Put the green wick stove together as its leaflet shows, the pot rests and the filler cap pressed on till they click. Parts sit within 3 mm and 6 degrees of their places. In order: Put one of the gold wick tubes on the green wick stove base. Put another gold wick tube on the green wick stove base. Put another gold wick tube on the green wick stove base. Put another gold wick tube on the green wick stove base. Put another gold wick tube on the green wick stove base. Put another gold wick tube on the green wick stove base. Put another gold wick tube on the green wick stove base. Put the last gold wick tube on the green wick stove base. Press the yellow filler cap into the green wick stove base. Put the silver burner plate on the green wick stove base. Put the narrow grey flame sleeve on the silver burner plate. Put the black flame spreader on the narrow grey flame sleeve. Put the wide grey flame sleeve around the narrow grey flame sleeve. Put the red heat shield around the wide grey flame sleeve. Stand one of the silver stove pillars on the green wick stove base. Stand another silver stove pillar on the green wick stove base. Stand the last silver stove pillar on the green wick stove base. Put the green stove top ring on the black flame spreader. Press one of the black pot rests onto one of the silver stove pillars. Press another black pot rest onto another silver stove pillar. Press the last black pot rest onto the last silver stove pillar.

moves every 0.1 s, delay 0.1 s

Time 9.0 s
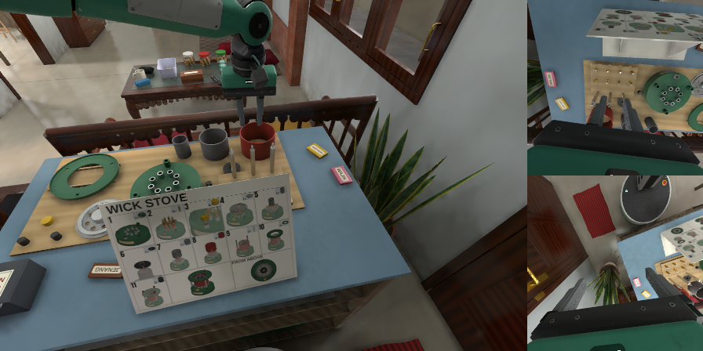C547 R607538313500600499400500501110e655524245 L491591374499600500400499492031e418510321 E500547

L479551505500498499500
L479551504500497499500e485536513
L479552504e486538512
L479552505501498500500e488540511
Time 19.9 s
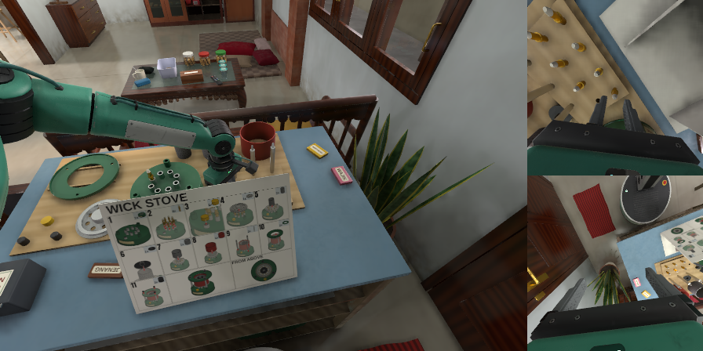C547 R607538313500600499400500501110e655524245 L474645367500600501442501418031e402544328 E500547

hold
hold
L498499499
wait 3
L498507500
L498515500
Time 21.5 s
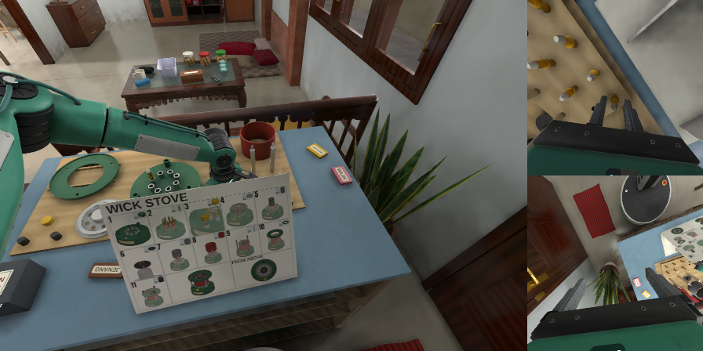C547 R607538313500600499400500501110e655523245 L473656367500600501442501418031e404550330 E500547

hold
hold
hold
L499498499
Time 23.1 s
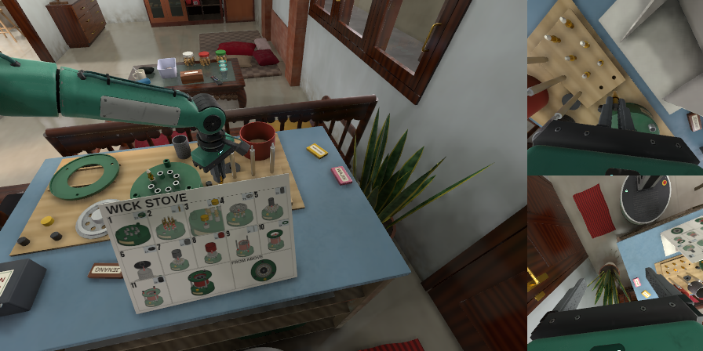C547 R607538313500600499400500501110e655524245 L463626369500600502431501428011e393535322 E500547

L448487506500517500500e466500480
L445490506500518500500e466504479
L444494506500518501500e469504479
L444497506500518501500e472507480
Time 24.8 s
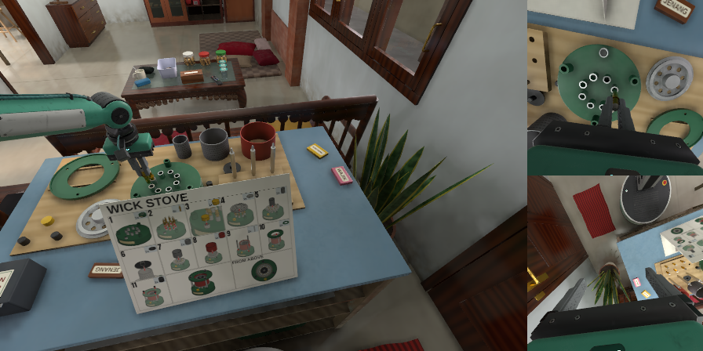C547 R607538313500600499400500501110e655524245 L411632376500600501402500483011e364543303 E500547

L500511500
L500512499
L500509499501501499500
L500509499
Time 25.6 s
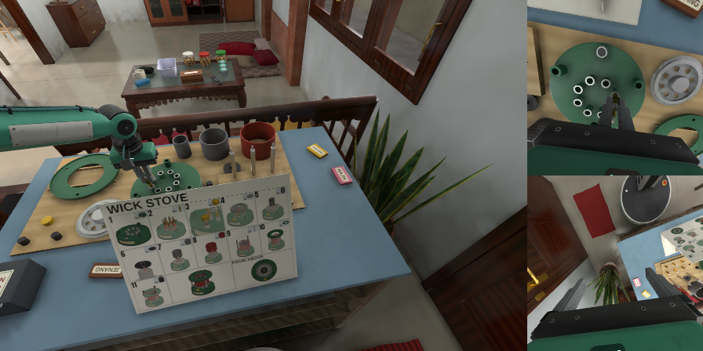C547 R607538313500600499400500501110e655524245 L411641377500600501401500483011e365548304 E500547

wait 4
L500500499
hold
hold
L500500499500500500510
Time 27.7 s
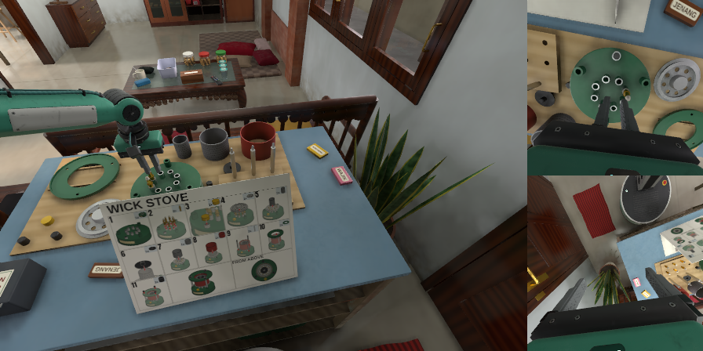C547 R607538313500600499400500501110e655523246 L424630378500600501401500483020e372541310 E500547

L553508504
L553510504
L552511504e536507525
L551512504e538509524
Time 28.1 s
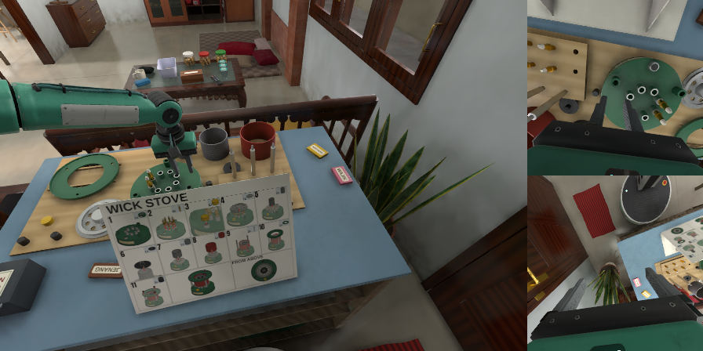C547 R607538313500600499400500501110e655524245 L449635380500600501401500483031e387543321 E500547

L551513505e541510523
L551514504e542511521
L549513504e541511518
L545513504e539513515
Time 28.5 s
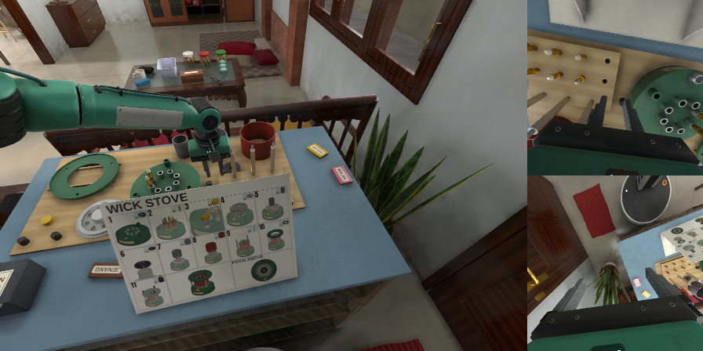C547 R607538313500600499400500501110e655524245 L469640382499600501401500483031e404547329 E500547

L537511503
L527508502
L518505501
L510503500
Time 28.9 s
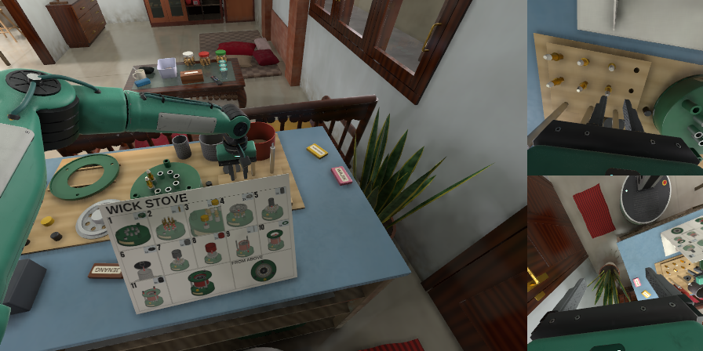C547 R607538313500600499400500501110e655524245 L483645383499600501401500483031e415552333 E500547

L504501500
hold
hold
hold
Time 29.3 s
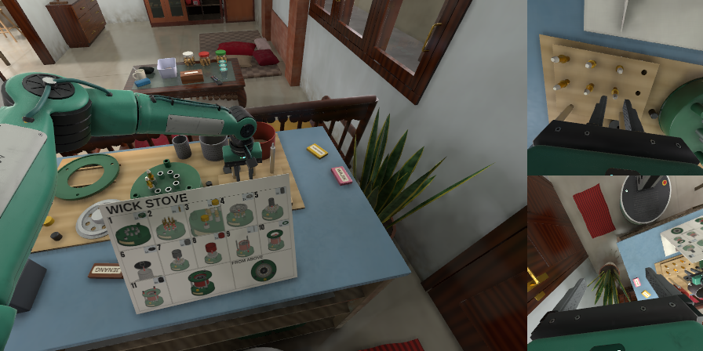C547 R607538313500600499400500501110e655524245 L486646383500600501401500483031e416552333 E500547

hold
hold
L498498499
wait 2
L499499498
hold
L499500499
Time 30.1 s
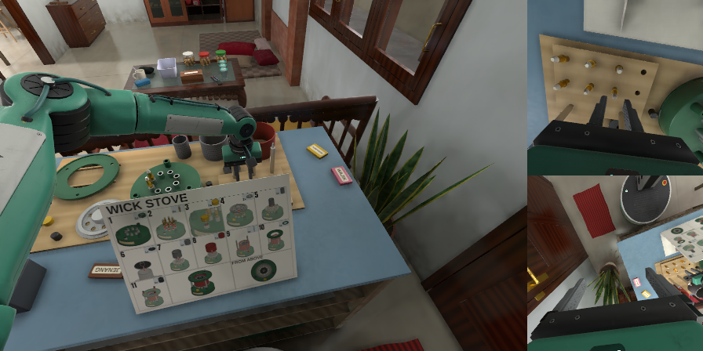C547 R607538313500600499400500501110e655524245 L485646383500600501401500483031e416552333 E500547

L499507500
L499515499
L499521499e507514502
L499522499e507513502
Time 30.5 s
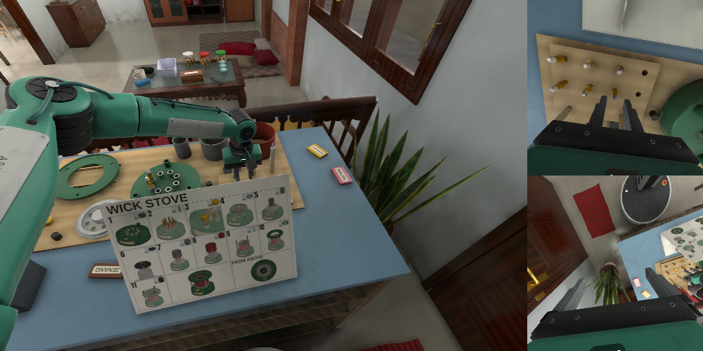C547 R607538313500600499400500501110e655524245 L485650383500600501401500483031e417556333 E500547

L500516499e506510501
L499509499
hold
L499500499
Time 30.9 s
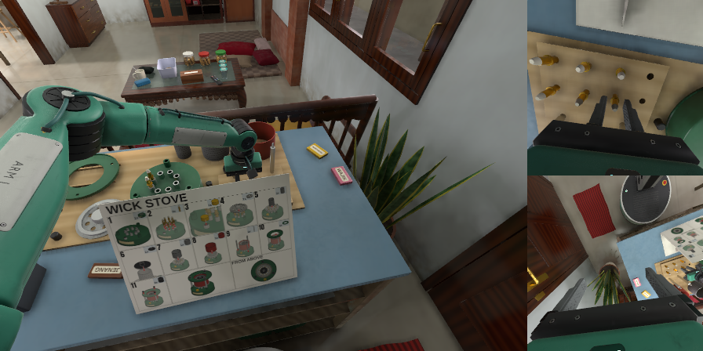C547 R607538313500600499400500501110e655524245 L485656383500600501401500483031e419558334 E500547

L499499499500500499470
hold
hold
hold
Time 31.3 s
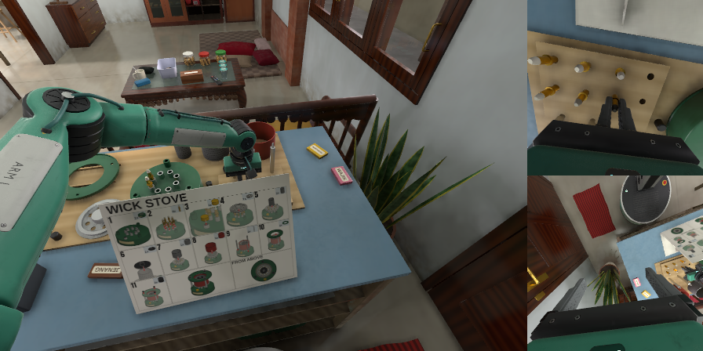C547 R607538313500600499400500501110e655524245 L486656383500600501401501483011e418559334 E500547

hold
L499494499
L499489499
L499484499
L498480499
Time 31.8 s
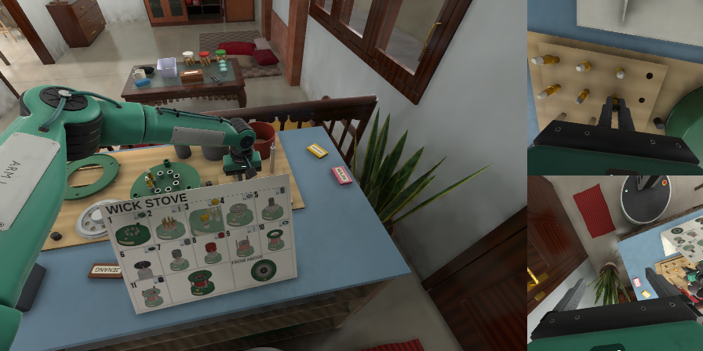C547 R607538313500600499400500501110e655524245 L485654383500600501401501483011e417556333 E500547

L491476500
L481473501e486483496
L467473502
L456474502
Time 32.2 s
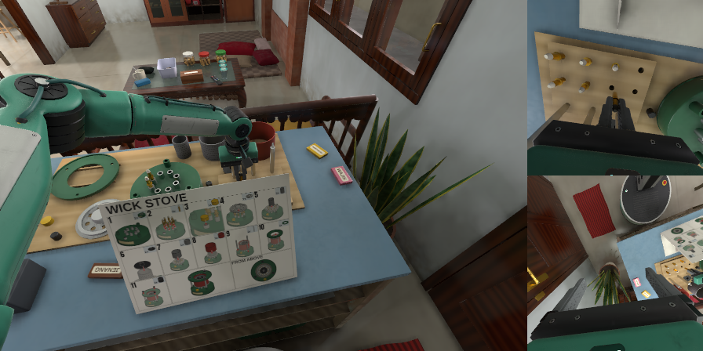C547 R607538313500600499400500501110e655523245 L480643384501600501401501483011e409549331 E500547

L450477503
L448480504e467490486
L447483504e469490485
L447484503e470492484
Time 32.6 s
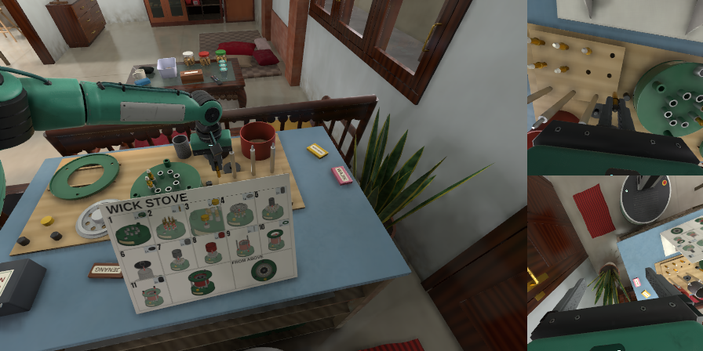C547 R607538313500600499400500501110e655524245 L456634387501600501401501483011e394544325 E500547

L446486503
L445487504
L445490504
L446492504e478499484
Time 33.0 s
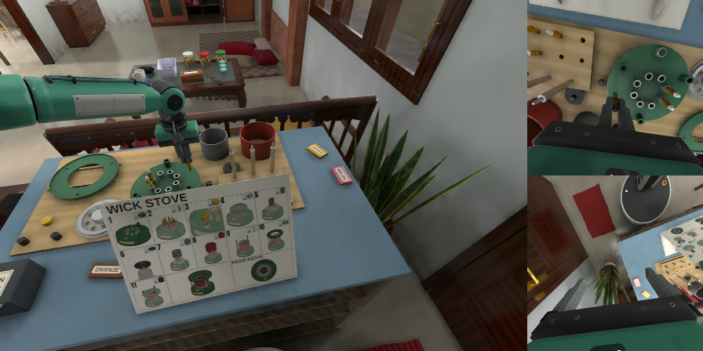C547 R607538313500600499400500501110e655524245 L436629389501600501401501483011e380543317 E500547

L451496503
L459500503
L473507501500500501500
L485510500
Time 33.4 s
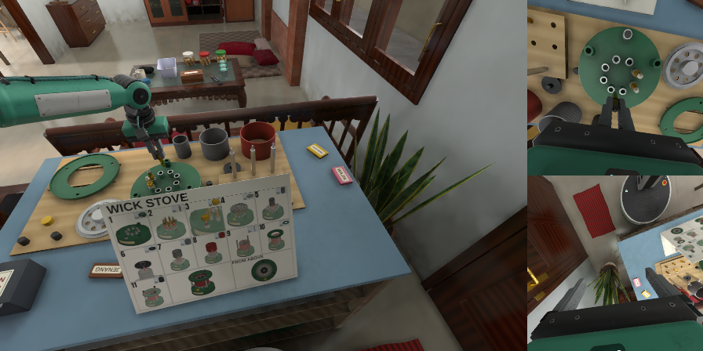C547 R607538313500600499400500501110e655524245 L417628391501600501401501483011e374545312 E500547

L494509499
L498506499
hold
hold
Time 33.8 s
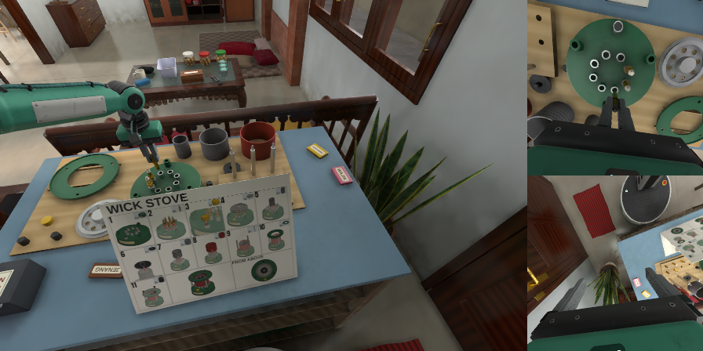C547 R607538313500600499400500501110e655524245 L414632391500600501401500483011e373546312 E500547

hold
L500499499
hold
L501499499
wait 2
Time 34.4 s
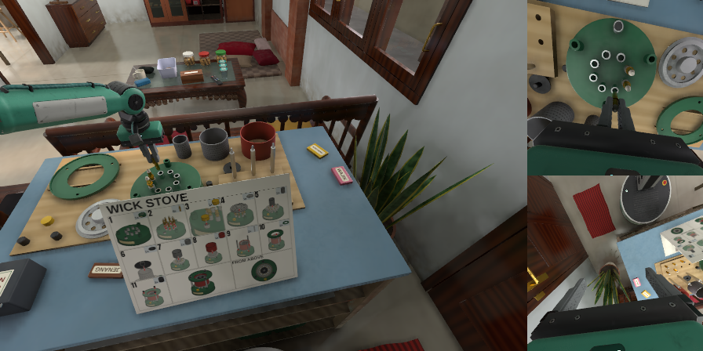C547 R607538313500600499400500501110e655524245 L415632391500600501401500483011e373546312 E500547

hold
L499505499
L499511498
L500512498e504504504
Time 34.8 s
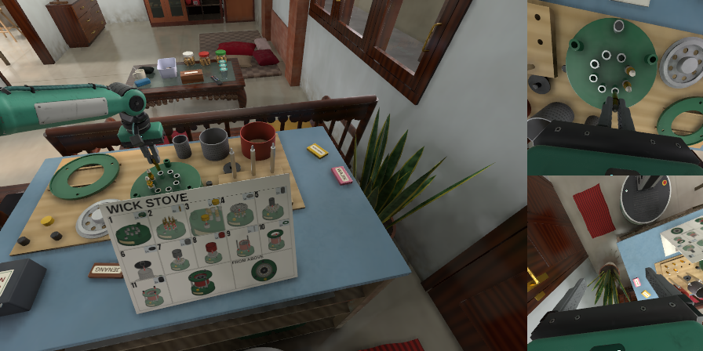C547 R607538313500600499400500501110e655524245 L415635391500600501401500483011e374547312 E500547

L500509499
L500509499
L500512498
L500511499
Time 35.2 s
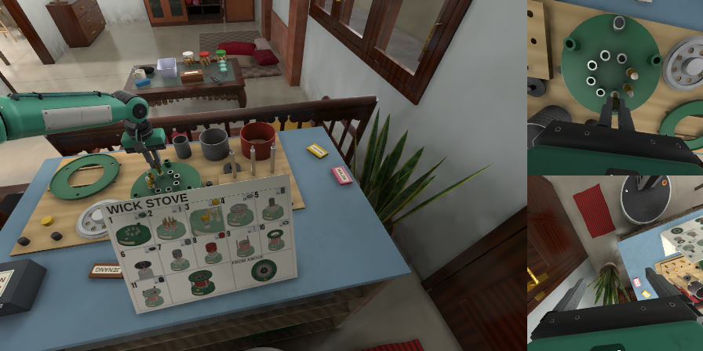C547 R607538313500600499400500501110e655524245 L415639391500600501401500483011e374549313 E500547

L499509499
hold
hold
L500500499
hold
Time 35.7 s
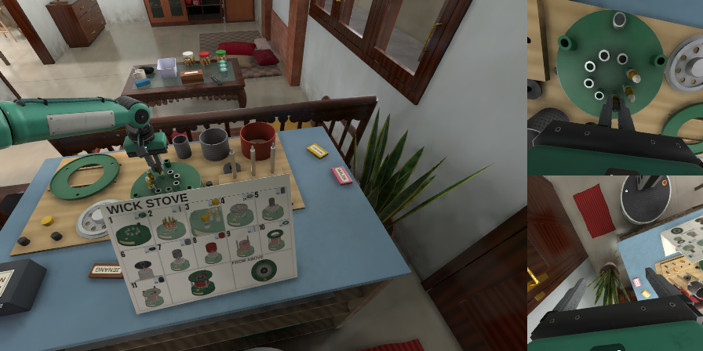C547 R607538313500600499400500501110e655524245 L415642391500600501401500483011e375551313 E500547

L500500499500500500510
L500500499500500500509
hold
hold
L499498499
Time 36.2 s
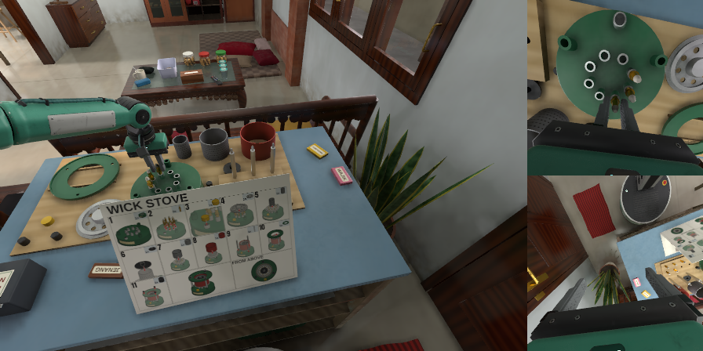C547 R607538313500600499400500501110e655524245 L415642391500600501401500483020e375551313 E500547

L499493499
L500486499
L500481499
L501479498500499500500e500489498
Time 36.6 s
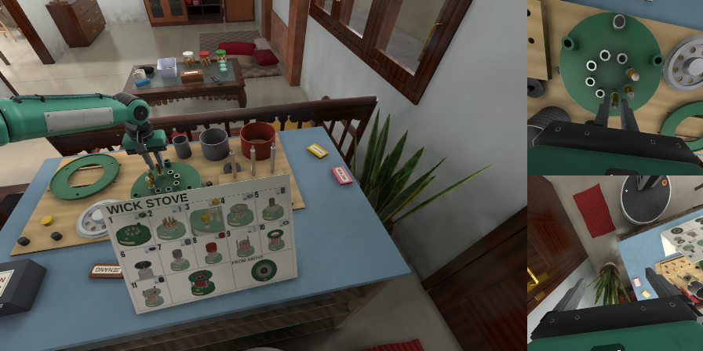C547 R607538313500600499400500501110e655524245 L415637391500600501401500483020e374549313 E500547

L507479497500497500500e502487499
L517482495500494500500
L530485491500490500500
L541488488500487499511
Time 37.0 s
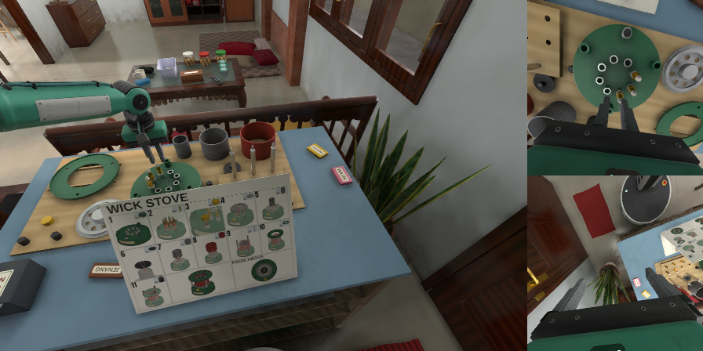C547 R607538313500600499400500501110e655524245 L424629388500600501404500472020e375543313 E500547

L549491486500485499500e518490512
L552493485500485500500e523490515
L553495485500485500500e525490515
L553497485500484499500e527493516
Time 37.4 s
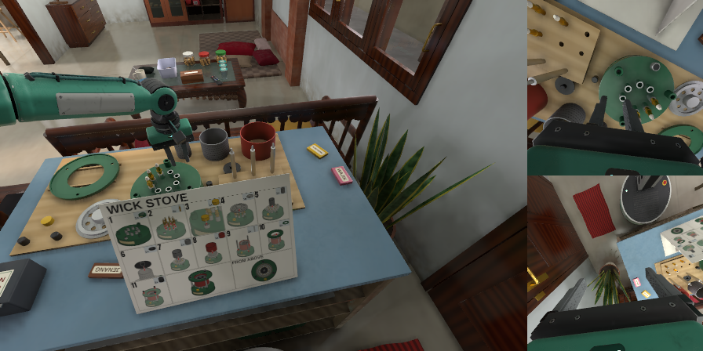C547 R607538313500600499400500501110e655524245 L444627382500600501411500453031e384539318 E500547

L553499485500484499500e529495516
L552500485500485499500e532497517
L552501485500485499500e533498516
L552502485500485499500e535499516
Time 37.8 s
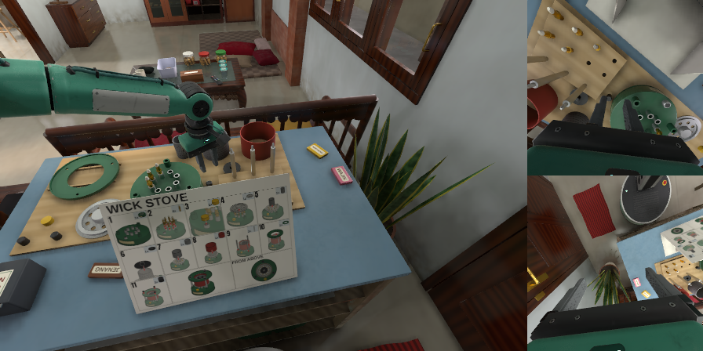C547 R607538313500600499400500501110e655524245 L467627376500600501425501434031e397536324 E500547

L549506485500485500500e536501515
L544508487500486500500e535503513
L533512490500489499500e527507510
L521515493500492499500
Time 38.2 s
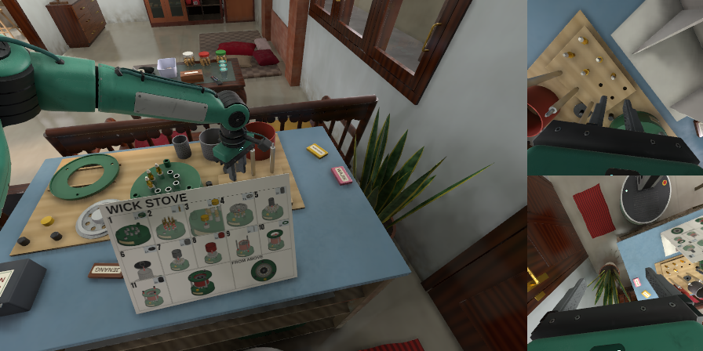C547 R607538313500600499400500501110e655524245 L485631371500600501439501420031e410537330 E500547

L508520496
L501525498
L499526499
L500522499
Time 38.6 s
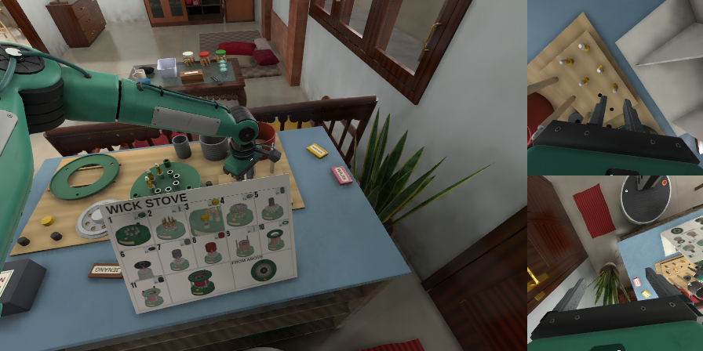C547 R607538313500600499400500501110e655523245 L488642370500600501442501418031e414543332 E500547

L500514499e507508503
L499508499
hold
hold
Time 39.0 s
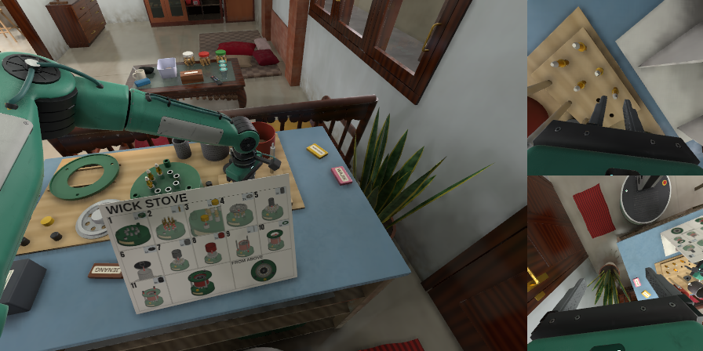C547 R607538313500600499400500501110e655524245 L488646370500600501442501418031e415545332 E500547

hold
L499499499
hold
L498499499
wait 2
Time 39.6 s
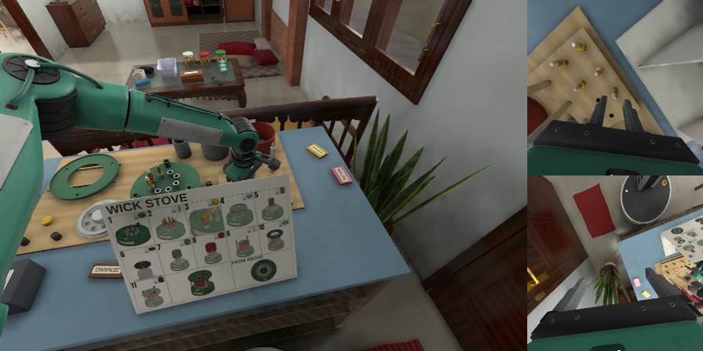C547 R607538313500600499400500501110e655524245 L488646370500600501442501418031e415545332 E500547

hold
L499507499
L499515499
L499521499
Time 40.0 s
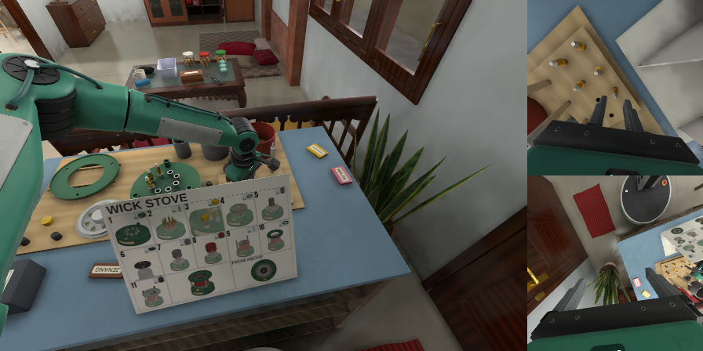C547 R607538313500600499400500501110e655524245 L488649370500600501442501418031e415548333 E500547

L498522499
L498517499
L499509499
L500503499
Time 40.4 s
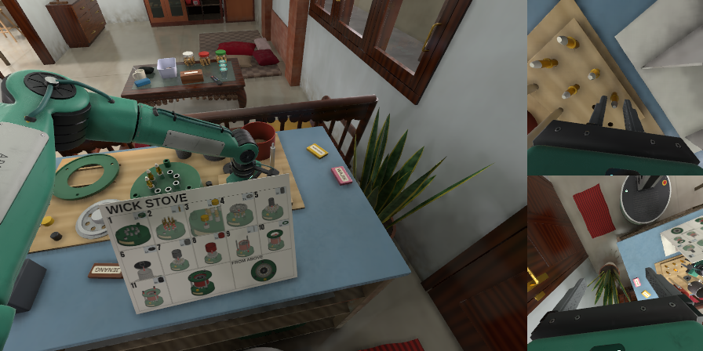C547 R607538313500600499400500501110e655524245 L488656370500600501442501418031e416553333 E500547

hold
hold
L499499499500500500469
hold
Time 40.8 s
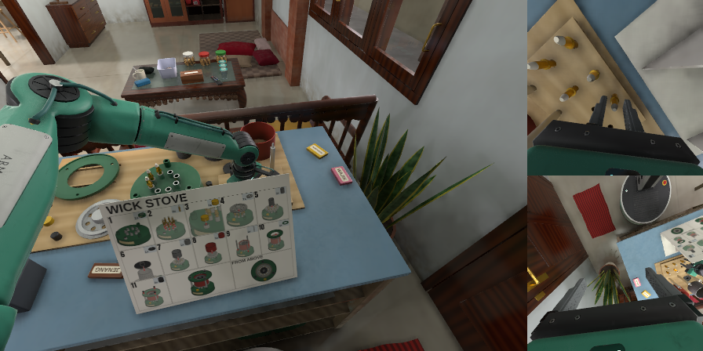C547 R607538313500600499400500501110e655524245 L488657370500600501442501418018e417553333 E500547

hold
hold
hold
L499495499
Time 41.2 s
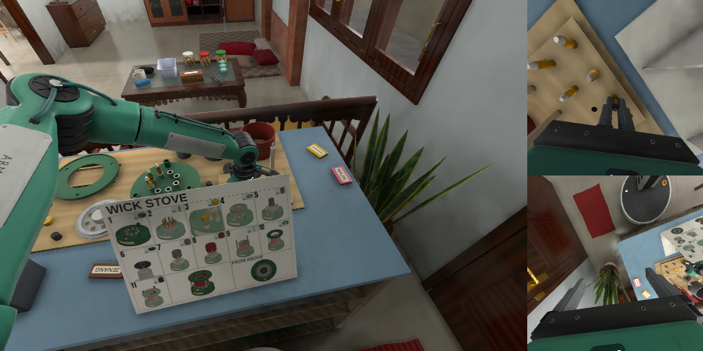C547 R607538313500600499400500501110e655524245 L488657370500600501442501418011e417553333 E500547

L499489499e502492500
L499483499
L499479499
L499472499
